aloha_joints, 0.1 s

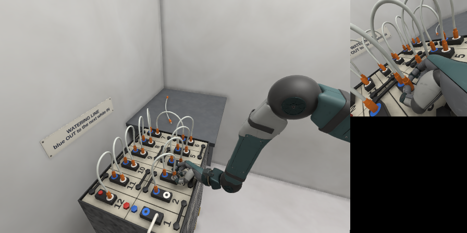R joints -26 69 104 -64 78, 608 310 893, 38 84 -38, 90 -43 -5, 1, tips 17 34 106, 19 56 110, 6 45 62. Torso joints 745. Base. Camera 228 551 1479, 70 -47 -54, -57 -82 -1
[-0.458, 1.209, 1.822, -1.120, 1.364, 0.01, 0.017, 0.034, 0.106, 0.019, 0.056, 0.110, 0.006, 0.045, 0.062, 0.745, 0.000, 0.000, 0.000]

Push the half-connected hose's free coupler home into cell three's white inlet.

[-0.460, 1.210, 1.823, -1.109, 1.362, 0.00, 0.020, 0.055, 0.094, 0.026, 0.028, 0.083, 0.006, 0.045, 0.062, 0.744, 0.000, 0.000, 0.000]
